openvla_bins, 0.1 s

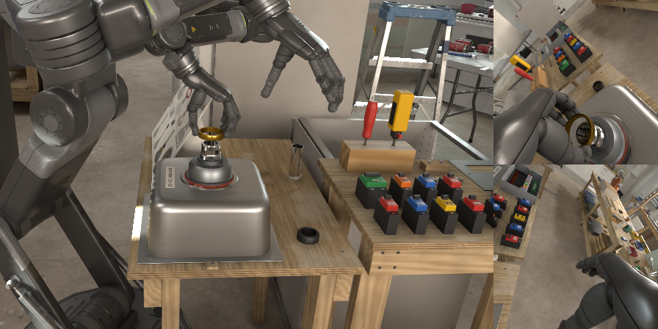R 89 -114 840, -8 91 41, 95 19 -25, 96, tips 15 -12 123, 21 106 124, 4 106 125, -13 107 122, -28 104 102. L -76 -74 1089, -7 91 41, -99 -2 -12, 51, tips 15 -13 124, 21 -78 125, 4 -79 125, -12 -72 122, -27 -74 109. Base. Camera 623, 7 -91 -41

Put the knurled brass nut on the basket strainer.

128 128 128 128 128 128 255 128 128 128 128 128 128 128 128 128 128 128 128 128 128 128 128 132 130 128 128 128 95 128 128 128 128 128 128 128 128 128 128 128 128 128 128 128 128 128 128
